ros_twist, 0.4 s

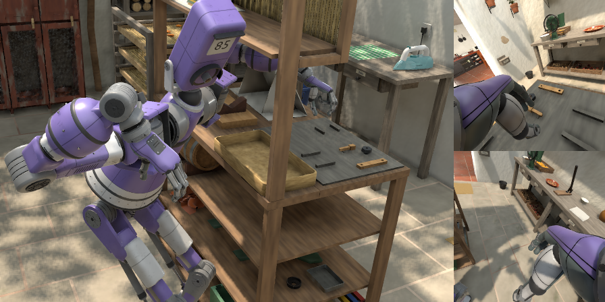R 239 -367 258, -18 18 -97, 98 5 -17, 80, tips 15 -1 124, 21 95 125, 4 94 125, -12 95 122. L 370 534 151, 20 -23 -95, -95 -29 -13, 34, tips 15 -22 124, 23 -71 125, 6 -71 125, -10 -40 66. Base. Camera 799 -1254 864, -37 82 -44, 90 43 5

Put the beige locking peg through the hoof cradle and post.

right_twist: {linear: {x: 0.000, y: 0.000, z: 0.000}, angular: {x: 0.00, y: 0.00, z: 0.00}}
right_gripper: {position: 0.080}
right_thumb: {thumb_x: 0.000, thumb_y: 0.000, thumb_z: 0.000}
right_index: {index_x: 0.000, index_y: 0.000, index_z: 0.000}
right_middle: {middle_x: 0.000, middle_y: 0.000, middle_z: 0.000}
right_ring: {ring_x: 0.000, ring_y: 0.000, ring_z: 0.000}
left_twist: {linear: {x: 0.155, y: 0.061, z: -0.077}, angular: {x: 0.41, y: 0.11, z: -1.05}}
left_gripper: {position: 0.034}
left_thumb: {thumb_x: 0.000, thumb_y: 0.000, thumb_z: 0.000}
left_index: {index_x: 0.000, index_y: 0.000, index_z: 0.000}
left_middle: {middle_x: 0.000, middle_y: 0.000, middle_z: 0.000}
left_ring: {ring_x: 0.000, ring_y: 0.000, ring_z: 0.000}
cmd_vel: {linear: {x: 0.000, y: 0.000}, angular: {z: 0.000}}
